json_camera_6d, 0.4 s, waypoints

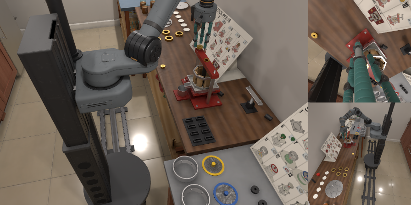R 241 -306 1155, 2 70 72, 96 -21 17, 41. Base. Camera 1648, -1 -69 -72
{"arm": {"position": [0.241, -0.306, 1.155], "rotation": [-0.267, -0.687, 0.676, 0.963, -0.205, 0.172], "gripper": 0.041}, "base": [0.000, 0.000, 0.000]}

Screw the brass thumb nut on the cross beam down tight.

{"arm": {"position": [0.255, -0.286, 1.135], "rotation": [-0.267, -0.687, 0.676, 0.963, -0.205, 0.172], "gripper": 0.001}, "base": [0.000, 0.000, 0.000]}
